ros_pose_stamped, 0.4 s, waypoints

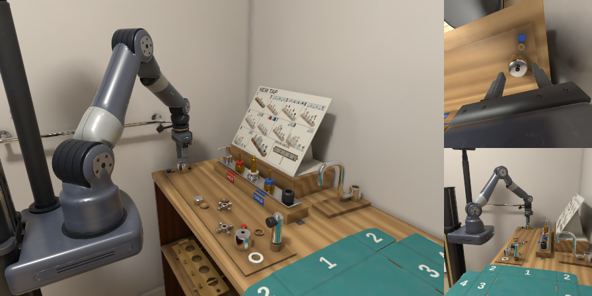R 437 316 73, 0 0 -100, -1 100 0, 59. Base. Camera 51 -730 510, 46 82 -34, 87 -49 -1
pose: {position: {x: 0.4366, y: 0.3158, z: 0.0727}, orientation: {x: 0.003, y: -1.000, z: -0.002, w: 0.000}}
gripper: {position: 0.0588}
base: {forward: 0.0000, left: 0.0000, turn_left: 0.000}

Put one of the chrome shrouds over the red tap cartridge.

pose: {position: {x: 0.4359, y: 0.3152, z: 0.0387}, orientation: {x: 0.003, y: -1.000, z: -0.001, w: 0.001}}
